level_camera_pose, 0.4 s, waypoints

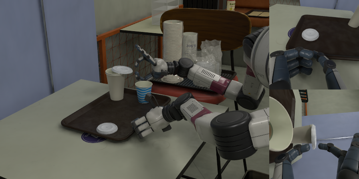R -14 512 1494, -98 -5 -18, 5 -100 1, 20, tips 0 -19 129, 23 103 129, 0 18 131, -23 103 129. L -12 616 1144, -74 53 42, 49 0 87, 0, tips 0 0 145, 23 -11 108, 0 -11 108, -23 -11 108. Camera 648, -1 38 93, 100 3 0
R497628623402495482505400501020t500500500i500500500m500500500r500500500 L497654536426553542549500587000t500500500i500500500m500500500r500500500

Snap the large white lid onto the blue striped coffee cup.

R497624624402495482505400501020r500499500 L497655536426553542549500587000t500507503m500499501
